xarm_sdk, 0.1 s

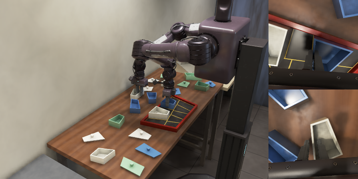R 572 -76 882, 0 0 -100, 100 -1 0, 20. L 333 -36 895, 0 0 -100, 23 -97 0, 3. Base. Camera -284 1243 1739, 50 -73 -46, -83 -56 -1
right.set_servo_cartesian([571.7, -75.9, 882.2, -179.9, 0.0, 89.5])
right.set_gripper_position(153)
left.set_servo_cartesian([333.5, -36.0, 894.6, -179.8, 0.0, 13.5])
left.set_gripper_position(22)
base.move(0.0, 0.0, 0.0)

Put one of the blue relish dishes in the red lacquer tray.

right.set_servo_cartesian([571.0, -76.0, 881.9, -179.9, 0.0, 89.5])
right.set_gripper_position(0)
left.set_servo_cartesian([333.1, -36.2, 894.0, -179.7, 0.1, 13.5])
left.set_gripper_position(153)
base.move(-0.1, 0.0, 0.0)
